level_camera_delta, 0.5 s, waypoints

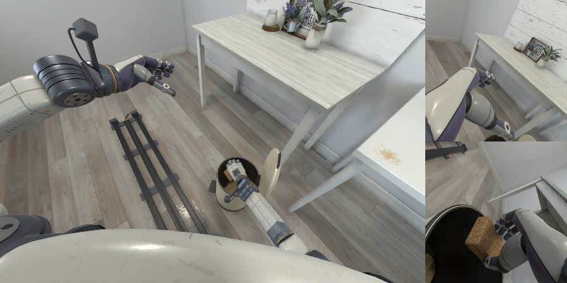R 123 814 392, 22 87 45, -55 -27 79, 54, tips 16 12 124, 21 83 125, 4 79 126, -12 73 122, -27 75 109. L -117 255 402, 85 49 18, 19 3 -98, 96, tips 15 12 123, 21 -106 124, 4 -106 125, -13 -107 122, -28 -104 102. Base. Camera 1204, 0 81 59, 100 0 0

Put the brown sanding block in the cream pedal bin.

R500526499500500500530t500483499i500518499m500516499r500518500l500520497 L500500500 B500500500
